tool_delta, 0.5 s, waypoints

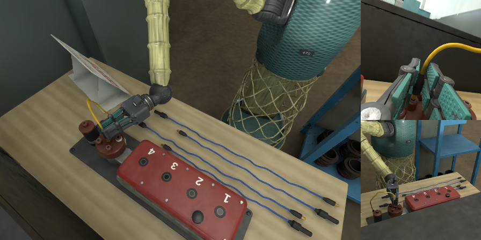R -233 534 346, -72 3 -69, -69 0 72, 15. Camera 1566, 1 81 59, 100 -1 0

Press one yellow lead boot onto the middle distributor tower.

R488500500500500500493
